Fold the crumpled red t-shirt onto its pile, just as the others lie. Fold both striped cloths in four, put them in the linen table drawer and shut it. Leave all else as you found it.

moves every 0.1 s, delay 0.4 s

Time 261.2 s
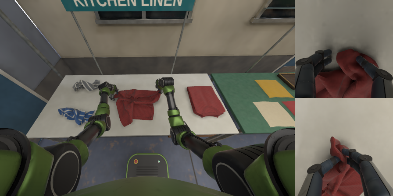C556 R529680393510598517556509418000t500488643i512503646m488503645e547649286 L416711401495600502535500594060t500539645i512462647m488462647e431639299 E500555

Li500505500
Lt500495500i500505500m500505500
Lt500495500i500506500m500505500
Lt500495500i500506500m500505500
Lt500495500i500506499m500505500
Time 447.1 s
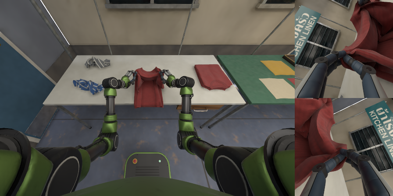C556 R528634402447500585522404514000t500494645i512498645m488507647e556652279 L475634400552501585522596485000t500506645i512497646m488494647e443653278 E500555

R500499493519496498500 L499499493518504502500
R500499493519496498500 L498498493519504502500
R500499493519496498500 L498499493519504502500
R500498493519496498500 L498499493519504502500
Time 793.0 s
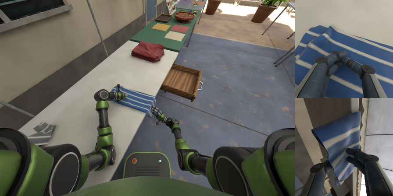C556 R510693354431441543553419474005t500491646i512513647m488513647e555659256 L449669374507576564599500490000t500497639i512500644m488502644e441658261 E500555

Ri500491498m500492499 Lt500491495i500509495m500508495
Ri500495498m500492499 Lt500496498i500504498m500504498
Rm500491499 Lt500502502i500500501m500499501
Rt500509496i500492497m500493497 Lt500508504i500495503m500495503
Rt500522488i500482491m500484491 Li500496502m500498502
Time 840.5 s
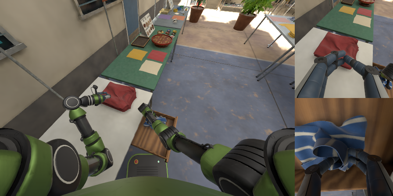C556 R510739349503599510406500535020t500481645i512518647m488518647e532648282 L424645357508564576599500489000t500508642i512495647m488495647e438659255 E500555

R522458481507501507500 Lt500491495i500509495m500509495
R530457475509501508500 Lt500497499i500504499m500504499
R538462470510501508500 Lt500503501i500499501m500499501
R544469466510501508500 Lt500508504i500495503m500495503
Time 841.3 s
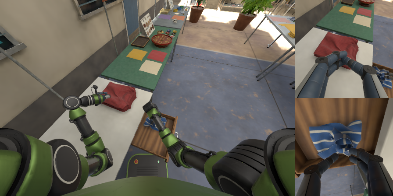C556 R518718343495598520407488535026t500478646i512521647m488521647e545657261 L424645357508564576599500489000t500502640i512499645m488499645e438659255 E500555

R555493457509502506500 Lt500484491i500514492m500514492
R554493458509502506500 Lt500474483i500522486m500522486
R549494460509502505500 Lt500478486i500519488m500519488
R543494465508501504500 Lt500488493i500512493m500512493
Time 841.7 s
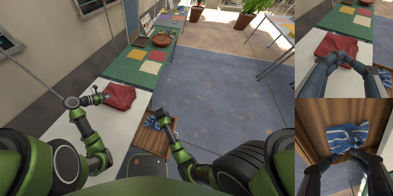C556 R533712331488595530409477535026t500478646i512521647m488521647e556660240 L424645357508564576599500489000t500508643i512496647m488495647e437659255 E500555

R533495472506501503500 Lt500494497i500506497m500506497
R524497480505501502500 Lt500500501i500502500m500502500
R514498488 Lt500506503i500497502m500497502
Lt500508503i500495502m500495502
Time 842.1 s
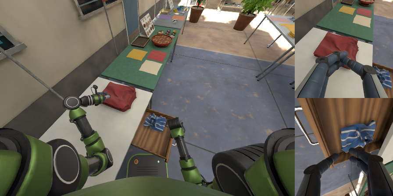C555 R550710319481590539412467534026t500478646i512521647m488521647e558656218 L424645357508564576599500489000t500500639i512501644m488501644e437659255 E500555

hold
hold
hold
Lt500490495i500509496m500509496
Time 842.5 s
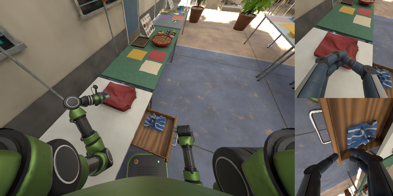C555 R559709312479587544413463532026t500478646i512521647m488521647e554652206 L424645358508564576599500489000t500502640i512499645m488499645e437659255 E500555

R501500500 Lt500478488i500519490m500519490
R501500501 Lt500474484i500522487m500522487 B499500500
R501500503 Lt500483490i500515491m500515491 B497500500
R500499506 Lt500491495i500509495m500509495 B494500500
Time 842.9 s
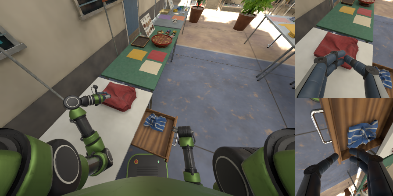C555 R560709311479587545413463532026t500478646i512521647m488521647e553652206 L424645358508564576599500489000t500509642i512495647m488495647e437659255 E500555

R500499508 Lt500497498i500504498m500504498 B492500500
R500499511 Lt500503502i500499501m500499501 B490500499
R500500514 Lt500508504i500495503m500495503 B489500499
R500500517 B487500499
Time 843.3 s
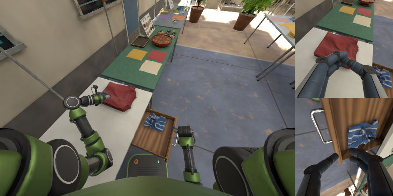C556 R560709311479587545413463532026t500478646i512521647m488521647e553652206 L424645357508564576599500489000t500500639i512501644m488501644e437659255 E500555

R500500519 B486501500
R500499520 B485501499
R499499520 Lt500496498i500504498m500504498 B485500499
R499499521 Lt500483491i500514492m500514492 B484500499
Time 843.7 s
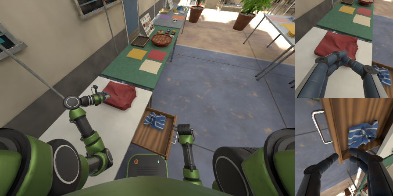C555 R560709315479587545413463532026t500478646i512521647m488521647e553653209 L424645357508564576599500489000t500503640i512498646m488498646e437659255 E500555

R500500522 Lt500474483i500522486m500522486 B484500500
R500500522 Lt500478486i500519488m500519488 B484500499
R500499521500499500500 Lt500488492i500512493m500512493 B485500499
R500499519 Lt500494497i500507497m500507497 B486500499
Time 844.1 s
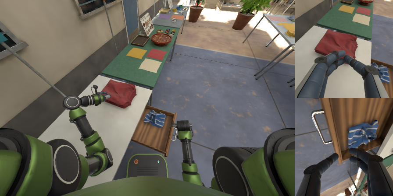C556 R560709321479587545413463532026t500478646i512521647m488521647e554656216 L424645357508564576599500489000t500507643i512496647m488496647e438659255 E500555

R500499518 Lt500500501i500502500m500502500 B488500500
R500500515 Lt500505503i500497502m500497502 B490500500
R500500513 Lt500507503i500495502m500495502 B491501500
R500499511 Lt500507502 B493501499
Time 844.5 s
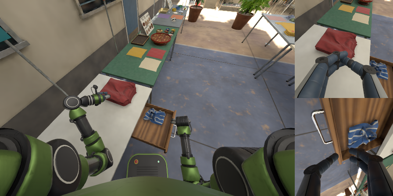C555 R559709328479587544413463532026t500478646i512521647m488521647e554657223 L424645358508564576599500489000t500500639i512501644m488501644e437659255 E500555

R500499507 Lt500506502 B495500499
R500499504
Lt500495498i500505498m500505498
Lt500482491i500515492m500515492
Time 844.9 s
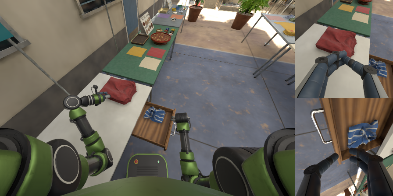C555 R559709334479587544413463532026t500478646i512521647m488521647e554658228 L424645358508564576599500489000t500503641i512498646m488498646e437659255 E500555

Lt500473483i500523486m500523486
Lt500479487i500518489m500518489
Lt500488493i500511494m500511494
Lt500495497i500506497m500506497
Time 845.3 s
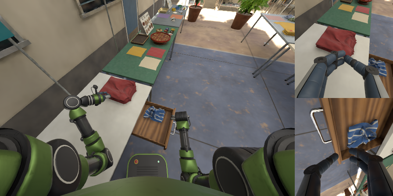C555 R559709336479587544413463531026t500478646i512521647m488521647e554659231 L424645358508564577599500489000t500507642i512496646m488496646e437659255 E500555

Lt500501500i500501500m500501500
Lt500506503i500497502m500497502
Lt500507503i500495502m500495502
Li500496502m500496502
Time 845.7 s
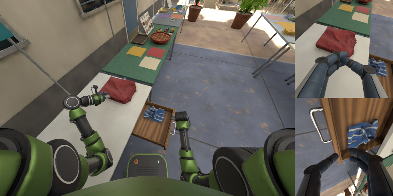C556 R559709336479587544413463532026t500478646i512521647m488521647e554659230 L424645357508564576599500489000t500500639i512501644m488501644e437659255 E500555

hold
hold
R500499500500502501500t500496500i500505500m500504500 Lt500496499i500504498m500504498
R500499501499504502500t500493500i500507500m500507500 Lt500484492i500514493m500514493
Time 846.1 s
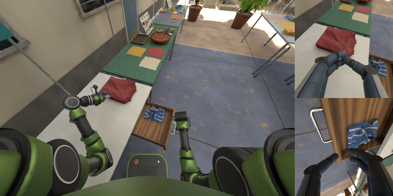C556 R559709336479587544413463532026t500478646i512521647m488521647e554659230 L424645357508564576599500489000t500504641i512497646m488497646e437659255 E500555

R499499502499509504500 Lt500474484i500522487m500522487
R499499504498513506500 Lt500478486i500519488m500519488
R498498505498517508500 Lt500487493i500512493m500512493
R497498506497520510500 Lt500494497i500507497m500507497
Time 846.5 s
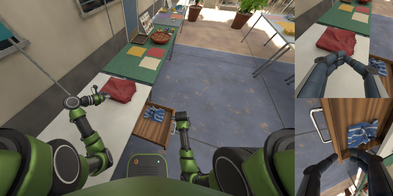C556 R559709336479587544413462532030t500476646i512523647m488523647e554659230 L424645357508564576599500489000t500506642i512497646m488497646e437659255 E500555

R497497507497522511500 Lt500499500i500502499m500502499
R497497507497523511500 Lt500505502i500497501m500497501
R497498507497523511500 Lt500508503i500495502m500495502
R497498507497523511500
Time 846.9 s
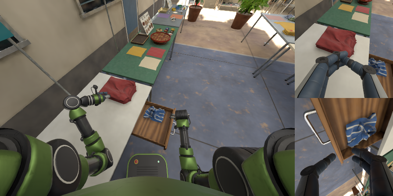C556 R559709337479587546421458545039t500471646i512528647m488528647e554659233 L424645357508564576599500489000t500500639i512501644m488501644e437659255 E500555

R497498507497523511500
R497497507497523512500
R497497508497523512500 Lt500490495i500509496m500509496
R497497507496523512500 Lt500478488i500518490m500518490
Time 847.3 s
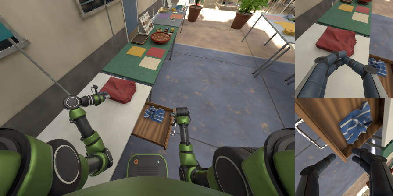C556 R558708340481586548440451564040t500471646i512528647m488528647e554659238 L424645357508564576599500489000t500504641i512497646m488497646e437659255 E500555

R497497507496523511500 Lt500474483i500522486m500522486
R497497507496523511500 Lt500483490i500515491m500515491
R496498507497523511500 Lt500491495i500509495m500509495
R496499507497523511500 Lt500498499i500504499m500504499
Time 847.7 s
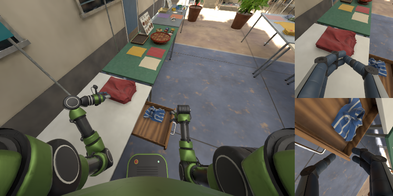C556 R557707342483585550465447577040t500471646i512528647m488528647e554660242 L424645357508564576599500489000t500505641i512498645m488498645e437659255 E500555

R495500506497524511500 Lt500503502i500499501m500499501
R494501505497524511500 Lt500508504i500495503m500495503
R493502505497524510500
R493503505497523510500 Lt500507502
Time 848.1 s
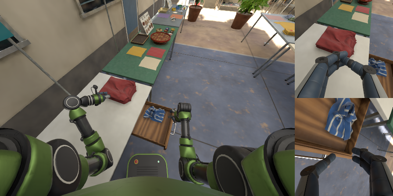C556 R556707345485585551492448585040t500471646i512528647m488528647e555660246 L424645357508564576599500489000t500500639i512500644m488500644e437659255 E500555

R493504505497523510500
R493504504497523510500 Lt500497499i500503498m500503498
R492504504497524510500 Lt500483492i500514493m500514493
R492504504498524510500 Lt500474484i500522487m500522487
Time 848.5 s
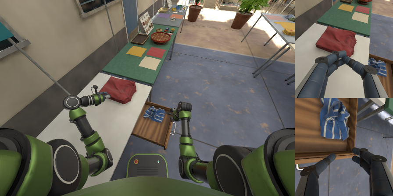C556 R554707347489585551521452585040t500471646i512528647m488528647e555660248 L424645357508564576599500489000t500505642i512497647m488497647e437659255 E500555

R492503504498524510500 Lt500478486i500519488m500519488
R492503504498524511500 Lt500488493i500512493m500512493
R492503504497524511500 Lt500494497i500506497m500506497
R492504504497524511500 Lt500499500i500501500m500501500
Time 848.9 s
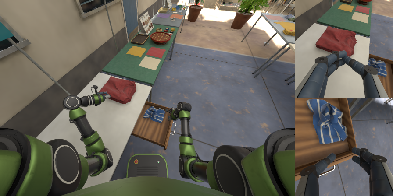C556 R552709349494586550547458578040t500471646i512528647m488528647e555659248 L424645357508564576599500489000t500503640i512499645m488499645e437659255 E500555

R492504504497524510500 Lt500505503i500497502m500497502
R491505504498524510500 Lt500508503i500495502m500495502
R489505504499524509500
R488506503499524509500
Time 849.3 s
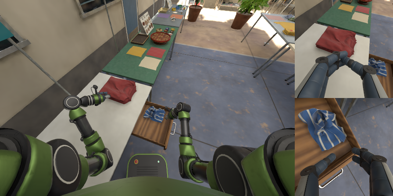C556 R549710350497587549570467563040t500471646i512528647m488528647e555659248 L424645357508564576599500489000t500501640i512500644m488500644e437659255 E500555

R486506502499524508500
R485507502500524508500 Lt500490496i500509496m500509496
R484507502500525508500 Lt500478488i500519490m500519490
R484507502500525508500 Lt500474483i500522486m500522486
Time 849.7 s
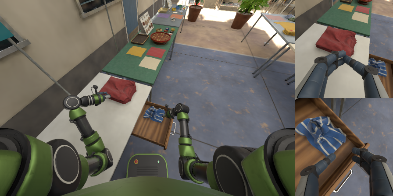C556 R546712352501588547587476543040t500471646i512528647m488528647e555660247 L424645357508564576599500489000t500507642i512496647m488496647e437659255 E500555

R484507502500525508500 Lt500483489i500515491m500515491
R484507502500524508500 Lt500491495i500509495m500509495
R484507502501524508500 Lt500497499i500504499m500504499
R484507502501524507500 Lt500503502i500499501m500499501
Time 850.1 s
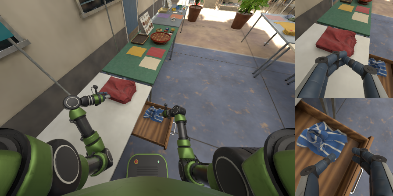C556 R542714353506589545597484518040t500471646i512528647m488528647e555660245 L424645357508564576599500489000t500501640i512500644m488500644e437659255 E500555

R485506502501523507500 Lt500508504i500495503m500495503
R486505502500520506500
R490504501500516505500 Lt500507502
R492503500500511504500
